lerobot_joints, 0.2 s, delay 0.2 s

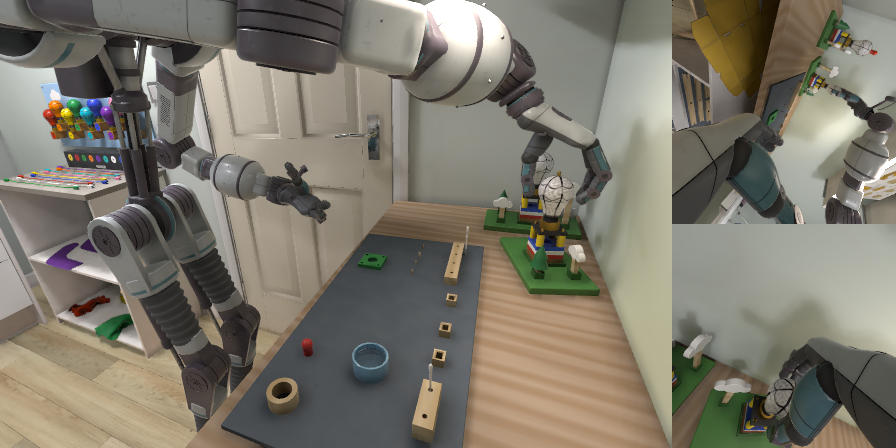R joints 86 11 -94 65 44 -72 82, 868 49 173, 0 -2 -100, 95 -30 0, 69, tips 21 13 153, 34 102 154, 9 102 155. L joints -33 19 0 119 128 -44 40, 319 127 146, 30 -72 62, -69 29 66, 119, tips 21 14 152, 30 -130 154, 6 -130 154. Torso joints 563. Base. Camera 632 -689 415, -26 88 -40, 96 25 -7
{"right_j1.pos": 86.4, "right_j2.pos": 10.9, "right_j3.pos": -93.8, "right_j4.pos": 64.8, "right_j5.pos": 44.5, "right_j6.pos": -72.3, "right_j7.pos": 81.6, "right_grip.pos": 58, "right_thumb_x.pos": 21.3, "right_thumb_y.pos": 13.0, "right_thumb_z.pos": 153.4, "right_index_x.pos": 33.9, "right_index_y.pos": 102.0, "right_index_z.pos": 154.5, "right_middle_x.pos": 9.1, "right_middle_y.pos": 102.5, "right_middle_z.pos": 154.8, "left_j1.pos": -32.6, "left_j2.pos": 19.1, "left_j3.pos": -0.1, "left_j4.pos": 118.9, "left_j5.pos": 127.6, "left_j6.pos": -43.5, "left_j7.pos": 39.8, "left_grip.pos": 100, "left_thumb_x.pos": 21.5, "left_thumb_y.pos": 13.7, "left_thumb_z.pos": 151.9, "left_index_x.pos": 29.9, "left_index_y.pos": -129.6, "left_index_z.pos": 153.6, "left_middle_x.pos": 5.8, "left_middle_y.pos": -130.1, "left_middle_z.pos": 154.5, "t1.pos": 563.5, "forward.pos": 0.0, "left.pos": 0.0, "turn_left.pos": 0.0}

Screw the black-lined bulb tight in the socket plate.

{"right_j1.pos": 87.3, "right_j2.pos": 17.9, "right_j3.pos": -95.1, "right_j4.pos": 67.1, "right_j5.pos": 61.8, "right_j6.pos": -46.9, "right_j7.pos": 37.5, "right_grip.pos": 58, "right_thumb_x.pos": 20.8, "right_thumb_y.pos": 13.3, "right_thumb_z.pos": 153.4, "right_index_x.pos": 33.9, "right_index_y.pos": 102.2, "right_index_z.pos": 154.5, "right_middle_x.pos": 9.1, "right_middle_y.pos": 102.7, "right_middle_z.pos": 154.9, "left_j1.pos": -32.7, "left_j2.pos": 19.0, "left_j3.pos": -0.1, "left_j4.pos": 118.8, "left_j5.pos": 127.7, "left_j6.pos": -43.6, "left_j7.pos": 39.7, "left_grip.pos": 100, "left_thumb_x.pos": 21.5, "left_thumb_y.pos": 13.5, "left_thumb_z.pos": 151.9, "left_index_x.pos": 29.9, "left_index_y.pos": -129.7, "left_index_z.pos": 153.6, "left_middle_x.pos": 5.8, "left_middle_y.pos": -130.2, "left_middle_z.pos": 154.5, "t1.pos": 564.0, "forward.pos": 0.0, "left.pos": -0.1, "turn_left.pos": 0.0}
